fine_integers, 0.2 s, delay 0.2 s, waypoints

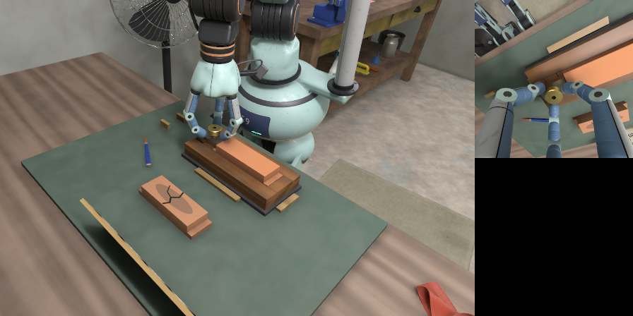R 376 162 78, 0 1 -100, 86 51 0, 34, tips 0 -25 147, 22 12 146, -22 13 147. Base. Camera 821 562 468, -63 -48 -61, -65 76 7
37594,16151,7762,-15461,-27326,-94,3375,0,-2481,14664,2169,1214,14648,-2151,1265,14665,0,0,0

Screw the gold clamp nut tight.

37585,16165,7750,-2275,-31347,9,3320,0,-2447,14623,2148,1233,14659,-2156,1189,14671,-33,-14,1
